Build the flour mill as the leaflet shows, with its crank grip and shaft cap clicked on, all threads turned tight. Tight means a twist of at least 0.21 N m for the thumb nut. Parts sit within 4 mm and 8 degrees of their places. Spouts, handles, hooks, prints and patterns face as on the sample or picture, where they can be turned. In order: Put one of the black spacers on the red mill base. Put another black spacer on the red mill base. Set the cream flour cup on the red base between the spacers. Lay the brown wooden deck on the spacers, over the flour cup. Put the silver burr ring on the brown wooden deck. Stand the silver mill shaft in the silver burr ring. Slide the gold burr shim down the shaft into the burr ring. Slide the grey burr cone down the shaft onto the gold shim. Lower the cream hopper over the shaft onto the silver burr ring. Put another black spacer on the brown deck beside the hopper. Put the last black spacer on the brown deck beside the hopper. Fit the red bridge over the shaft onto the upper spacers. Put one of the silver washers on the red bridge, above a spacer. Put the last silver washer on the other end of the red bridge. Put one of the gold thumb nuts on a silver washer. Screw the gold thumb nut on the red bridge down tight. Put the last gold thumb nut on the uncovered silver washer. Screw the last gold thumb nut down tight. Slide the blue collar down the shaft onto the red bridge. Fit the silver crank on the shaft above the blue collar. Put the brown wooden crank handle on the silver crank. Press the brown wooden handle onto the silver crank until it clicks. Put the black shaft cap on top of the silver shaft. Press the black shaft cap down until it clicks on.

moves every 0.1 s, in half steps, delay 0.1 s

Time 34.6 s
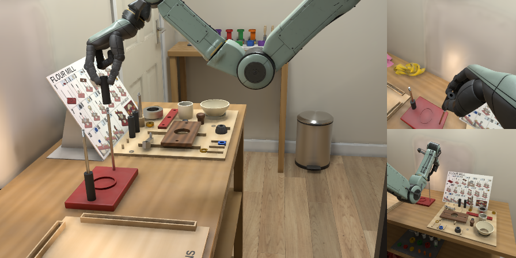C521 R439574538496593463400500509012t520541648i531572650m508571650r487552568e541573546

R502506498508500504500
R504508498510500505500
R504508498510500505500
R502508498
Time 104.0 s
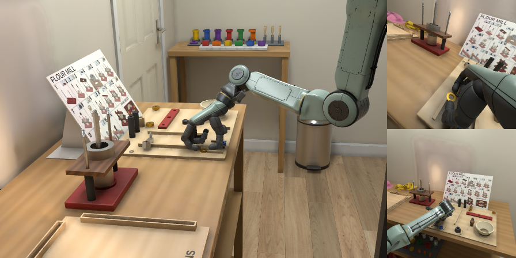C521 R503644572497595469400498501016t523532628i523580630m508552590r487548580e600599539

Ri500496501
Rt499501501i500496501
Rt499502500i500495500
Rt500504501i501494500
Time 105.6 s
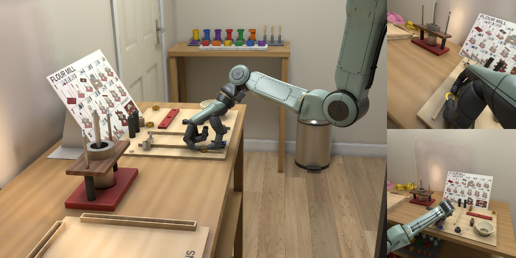C521 R503644572497595469400497501007t523536629i524573631m508552580r487549571e600599539

R502478498t500504497i501495497
R502460500t500504498m500502499r500502498
R500436500i501495498
R490420493r500501500
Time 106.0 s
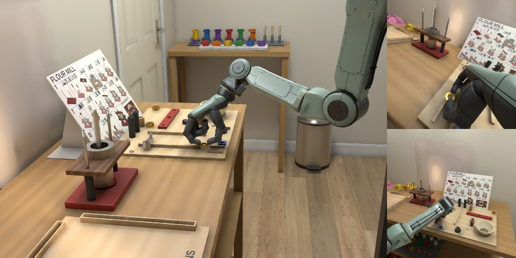C521 R503637572497595469400497501008t523536629i524573631m508554577r487551568e600599539

R473416480500498500500
R454426465500496500500t500505497i501494497
R439442452500494500500t500506497i501493496
R430450444498494500500t500507497i501492496m500500499
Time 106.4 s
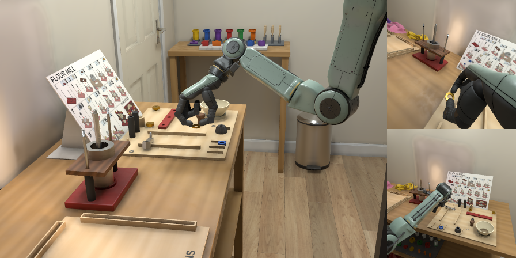C521 R496620566498595470400497499008t523536629i524573631m508554576r487552568e595598542

R428454442498494500500t500508496i501491495
R428456442500494500500t500507496i501492496r500500499
R428454442500494500500t501508496i502491496
R428454442498494502500
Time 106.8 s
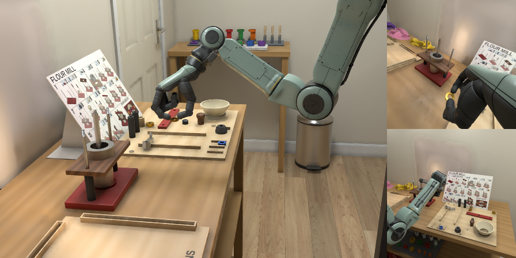C521 R480610553500595470400498495008t523536629i524573631m508554576r487552567e582595545

R428454442498496502500
R430456442500496500500t500509496
R430454442500494502500
R428454444500494502500
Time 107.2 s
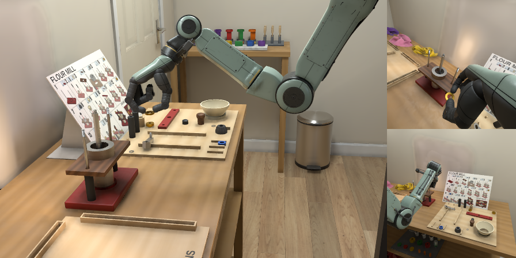C521 R464600540501595469400498490008t523536629i524573631m508554576r487552567e567590545

R428454444498496502500
R428454442498496502500
R430454442500496502500
R432458444500494502500
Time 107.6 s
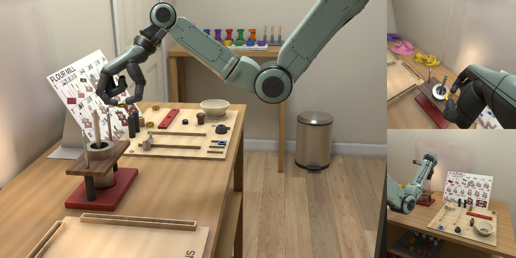C521 R448590527502595469401498486008t523536629i524573631m508554576r487552567e551582542

R433464446500494502500
R447480459
R473506480
R492520495
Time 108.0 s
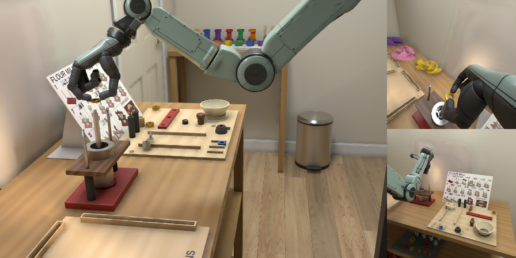C521 R435584517503595469402498483008t523536629i524573631m508554576r487552567e539572538

R500512500t500507496i501492496
Rt500504497i501495497
Rt500504498
Rm500500501r500500501
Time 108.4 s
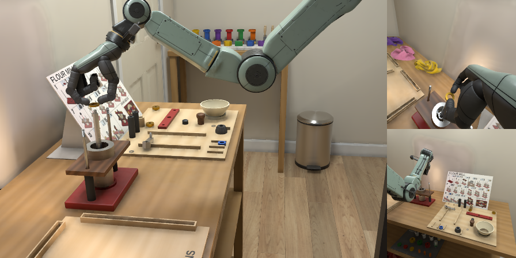C521 R435586517503595469401497483008t523536629i524573631m508554576r487552567e539572538

Ri500495498
R500500502
hold
hold
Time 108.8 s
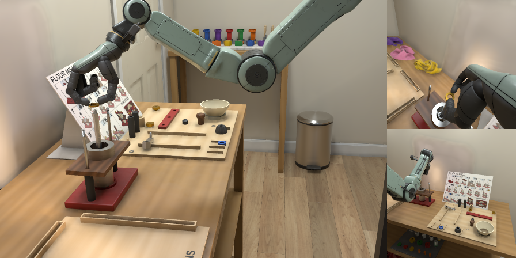C521 R435586517502595469401497483008t523536629i524573631m508554576r487552568e539572538

hold
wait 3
R500506504496500498500
R500514506494500498500
R500512504496500500500
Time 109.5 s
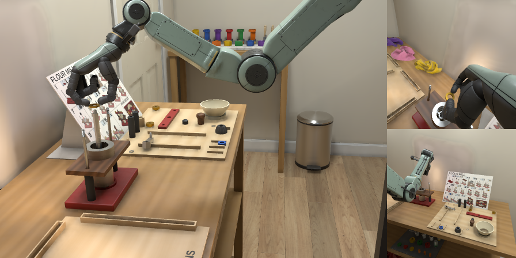C521 R435587517503594467401498483008t523536629i524573631m508554576r487552568e539572538

R500508502
R500506500
R500508500
R500510500
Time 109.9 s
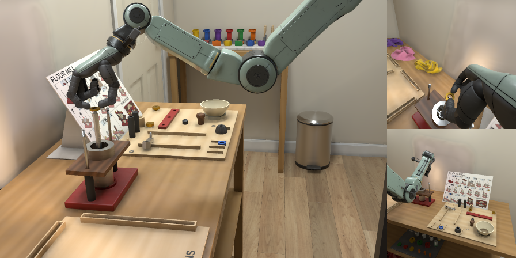C521 R435589518503594466401497483008t523536629i524573631m508554576r487552568e540573539

R500512500
R500510500
R502508500
R502506500
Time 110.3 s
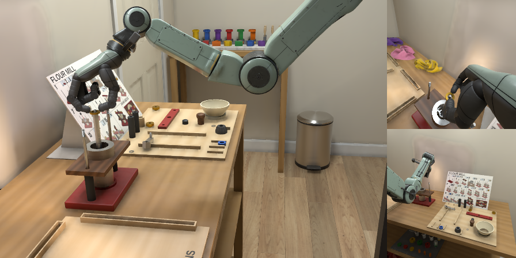C521 R435592518503594466401497483008t523536629i524573631m508554576r487552568e541574539

R500506500
hold
hold
hold
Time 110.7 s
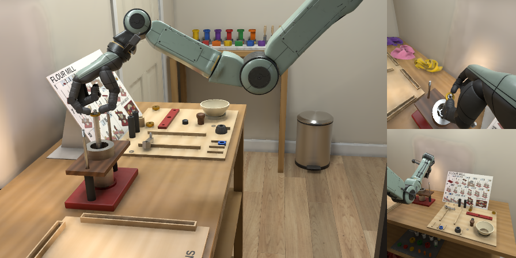C521 R435593518503594466401497483008t523536629i524573631m508554576r487552568e541574539

R502512500
R502526500
R500542500
R498552500
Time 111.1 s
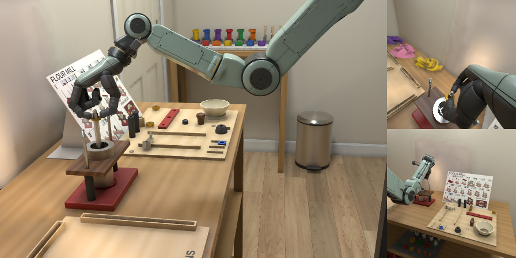C521 R435597518503594466401497483008t523536629i524573631m508554576r487552568e542575539

R500556500
R502554500
R502542500
R500528500
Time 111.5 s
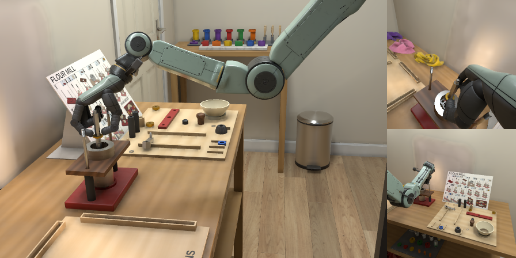C521 R435609517503594466401497483008t523536629i524573631m508554576r487552568e545577538

R500518500
R500514500
R500508500
hold
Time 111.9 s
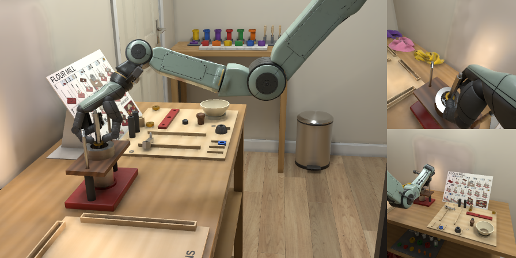C521 R435613517503594466401497483008t523536629i524573631m508554576r487552568e546578538

hold
hold
Rt500502499i501498499
R500502500t499500500i500499500
Rt500499500i500501500
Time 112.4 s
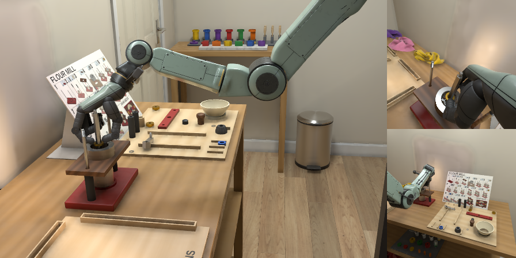C521 R435613517503594466401497483009t523536629i524573631m508554576r487552568e546578538

hold
Rt500498500i499503500m500500501r500499501
Rt500495500i499506500m500499506r500498505
Rt500493500i499509499m500500507r500499506
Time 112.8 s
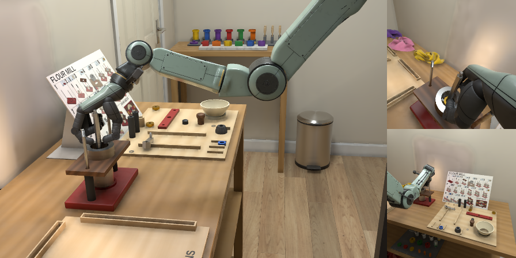C521 R435613517503594466401497483011t523534629i523575631m508554577r487551569e546578538

Rm500500507r500499507
Rt500499500m500500506r500499506
Rm500499505r500499505
R500496500t500499500i500502500m500499504r500499503
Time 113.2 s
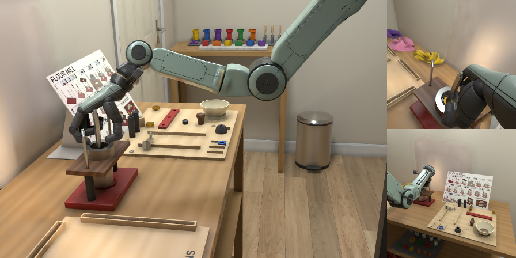C521 R435613517503594466401497483020t523529629i523583630m508553587r487549577e546578538

R500482502t499495500i499505500
R500462502t499494500i499506500
R500432500
R502408500
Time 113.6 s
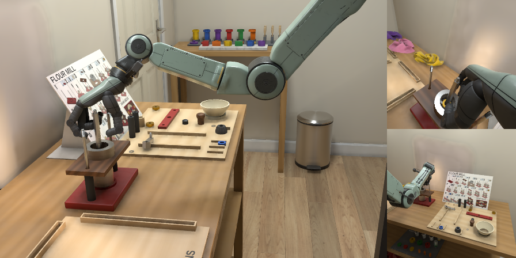C521 R435607518503594466401497483028t522524629i522589630m508552589r487548579e545578538

R502392500
R506398508
R528436532500500498500
R554480561500502498500
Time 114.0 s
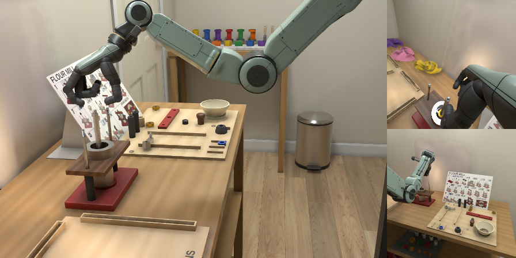C521 R436585519502594467401496484029t522523629i522590630m508552589r487548579e540573539

R567512576502504498500
R571528580502504496500
R571538578500504496500
R571540576502504496500
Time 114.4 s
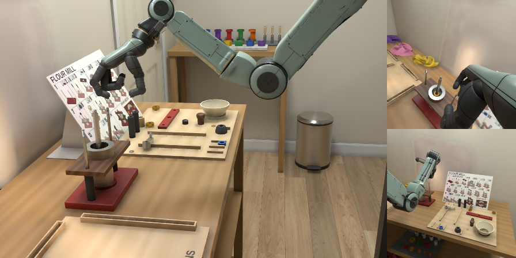C521 R451588535502595468401498487029t522523629i522590630m508552589r487548579e549579545

R571538578502504496500
R571538580502504496500
R571538578502504498500
R571538578502504498500
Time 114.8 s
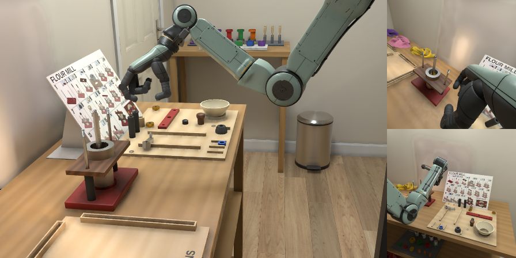C521 R466596552503595469400500491029t522523629i522590630m508552589r487548579e562586550

R569538578502504496500
R569538578502504496500
R569536576502504496500
R571536578502504496500
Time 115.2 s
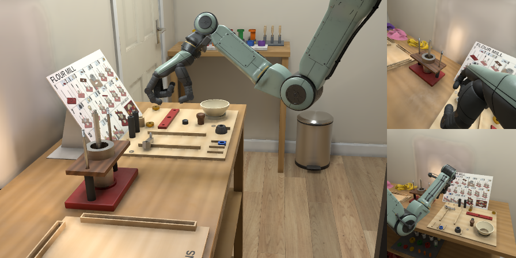C521 R482605569503595469400501494029t522523629i522590630m508552589r487548579e573591553

R571536578502504498500
R569538576504504498500
R569538576504504496500
R569536576502504496500
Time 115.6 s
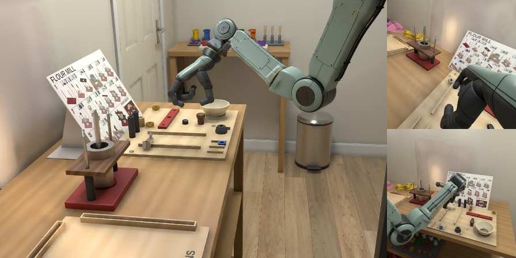C521 R497613587503596471400502497029t522523629i522590630m508552589r487548579e582593555

R569534576502504498500
R567536576504504496500
R560542566504504496500
R549548555
